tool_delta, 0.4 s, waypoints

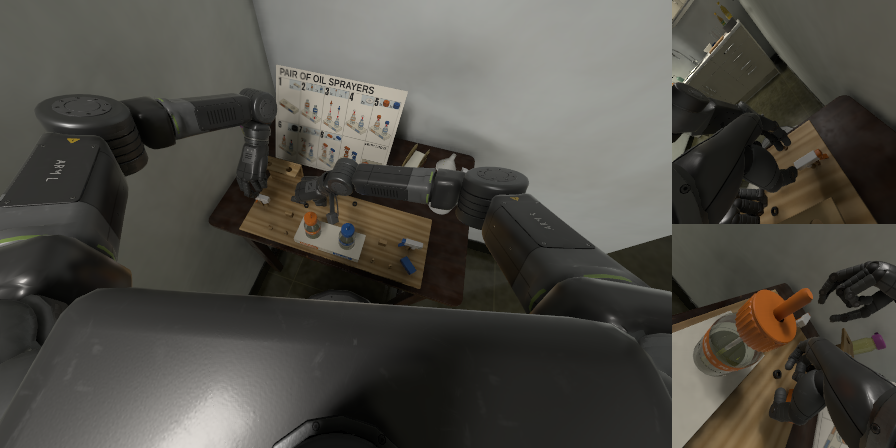R -83 638 385, 1 97 22, -99 -1 10, 18, tips 17 23 106, 17 69 108, 6 44 75, -10 40 66, -22 39 59. L -236 556 397, 0 100 0, 33 0 94, 32, tips 15 -23 124, 23 -70 125, 6 -70 125, -10 -40 66, -21 -39 59. Base. Head 4 64. Camera 1427, 0 90 44, 100 0 0

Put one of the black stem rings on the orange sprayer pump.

R499516503497489489496t500504500i501496499m500500499r500500499l500500500 L500500500500500500501t500500500i500500500m500499500r500500500l500500500
